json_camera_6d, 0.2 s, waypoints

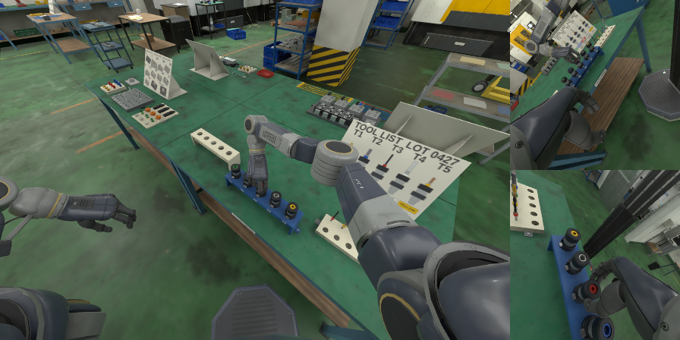R 26 58 691, 0 64 76, 6 76 -64, 38, tips 15 21 124, 24 73 126, 6 74 125, -10 40 66, -22 40 59. L -399 164 498, 0 64 77, -94 26 -22, 40, tips 15 -19 124, 24 -74 125, 7 -74 125, -10 -40 66, -21 -39 60. Base. Camera 712, 0 -64 -77
{"right": {"position": [0.026, 0.058, 0.691], "rotation": [0.998, -0.047, 0.042, 0.063, 0.764, -0.643], "gripper": 0.038, "thumb": [0.015, 0.021, 0.124], "index": [0.024, 0.073, 0.126], "middle": [0.006, 0.074, 0.125], "ring": [-0.010, 0.040, 0.066], "little": [-0.022, 0.040, 0.059]}, "left": {"position": [-0.399, 0.164, 0.498], "rotation": [0.337, 0.721, -0.606, -0.941, 0.257, -0.218], "gripper": 0.040, "thumb": [0.015, -0.019, 0.124], "index": [0.024, -0.074, 0.125], "middle": [0.007, -0.074, 0.125], "ring": [-0.010, -0.040, 0.066], "little": [-0.021, -0.039, 0.060]}, "base": [0.000, 0.000, 0.000]}

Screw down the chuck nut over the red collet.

{"right": {"position": [0.027, 0.058, 0.692], "rotation": [0.998, -0.047, 0.041, 0.062, 0.764, -0.642], "gripper": 0.019, "thumb": [0.017, 0.047, 0.116], "index": [0.022, 0.057, 0.121], "middle": [0.006, 0.060, 0.121], "ring": [-0.010, 0.040, 0.063], "little": [-0.021, 0.040, 0.057]}, "left": {"position": [-0.399, 0.164, 0.498], "rotation": [0.337, 0.721, -0.606, -0.942, 0.257, -0.218], "gripper": 0.040, "thumb": [0.015, -0.019, 0.124], "index": [0.024, -0.074, 0.125], "middle": [0.007, -0.074, 0.125], "ring": [-0.010, -0.041, 0.066], "little": [-0.021, -0.039, 0.059]}, "base": [0.000, 0.000, 0.000]}
